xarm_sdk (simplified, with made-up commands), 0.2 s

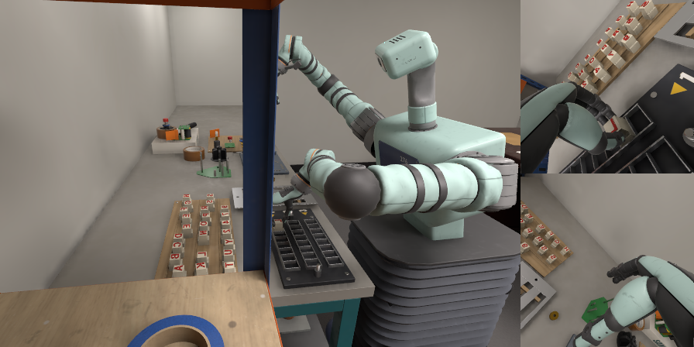R 468 -340 323, 0 0 -100, 100 0 0, 81, tips 13 -10 103, 18 89 104, 3 90 105. L 473 -12 38, 3 -1 -100, -100 -3 -3, 17, tips 13 -24 104, 17 -54 105, 4 -55 105. Base. Camera 637 689 470, -14 -92 -37, -99 15 2
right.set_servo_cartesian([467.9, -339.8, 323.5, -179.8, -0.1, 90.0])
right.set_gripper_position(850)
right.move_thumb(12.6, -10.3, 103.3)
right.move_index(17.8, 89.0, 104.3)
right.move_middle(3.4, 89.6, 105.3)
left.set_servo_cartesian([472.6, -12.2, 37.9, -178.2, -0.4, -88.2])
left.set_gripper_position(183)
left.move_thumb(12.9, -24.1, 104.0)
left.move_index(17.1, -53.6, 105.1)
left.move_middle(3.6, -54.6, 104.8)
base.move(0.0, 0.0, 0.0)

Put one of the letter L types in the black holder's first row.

right.set_servo_cartesian([468.0, -339.7, 323.4, -179.8, -0.1, 90.0])
left.set_servo_cartesian([472.5, -12.1, 36.9, -178.2, -0.4, -88.2])
left.set_gripper_position(26)
left.move_thumb(13.9, -31.1, 103.0)
left.move_index(17.1, -49.6, 104.1)
left.move_middle(3.6, -52.6, 104.8)
